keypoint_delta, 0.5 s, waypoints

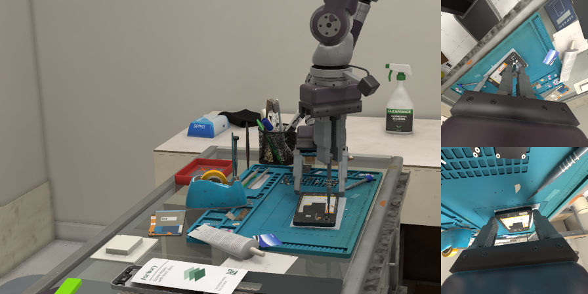R 177 459 1356, -12 80 -59, 98 0 -19, 74. L 175 349 1212, -1 100 0, -92 -1 -40, 14. Base. Camera 486, -1 26 96, 100 3 0

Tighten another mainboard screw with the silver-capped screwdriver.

R500500500506500499494500501 L498496511531501492471500505 B500500500
